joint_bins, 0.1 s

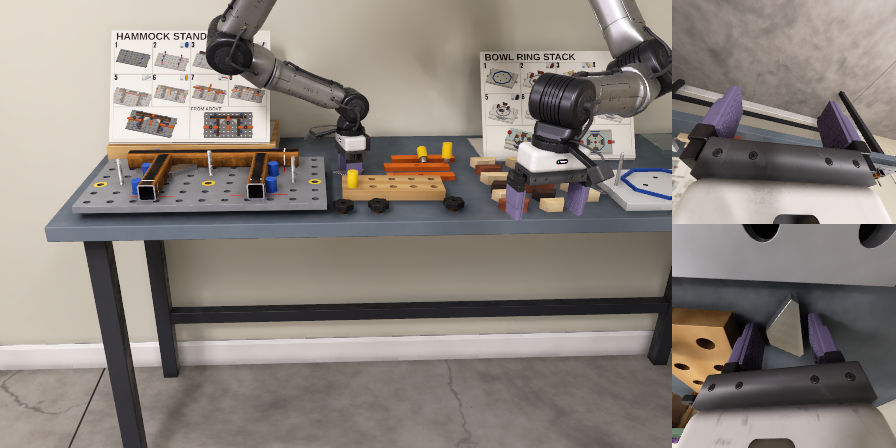R joints -33 32 -82 98 -31 -66 2, -185 -125 14, 0 0 -100, -100 -7 0, 56. L joints 35 17 -61 94 38 -97 59, 446 50 180, 0 0 -100, 0 -100 0, 94. Torso joints 613. Base. Camera 1278 -462 593, -88 18 -44, 20 98 0

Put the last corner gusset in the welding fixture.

128 128 128 128 128 128 128 43 128 128 128 128 128 128 128 255 128 128 128 128
